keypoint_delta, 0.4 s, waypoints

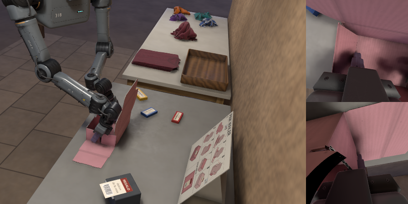R -174 989 1239, -40 91 10, -26 0 -97, 6. L -92 978 1419, 34 94 1, -24 9 -97, 0. Base. Camera 1013, 6 51 86, 99 -12 0

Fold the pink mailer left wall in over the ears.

R495509498498500493501500506 L493508533525491495527489503 B500500500
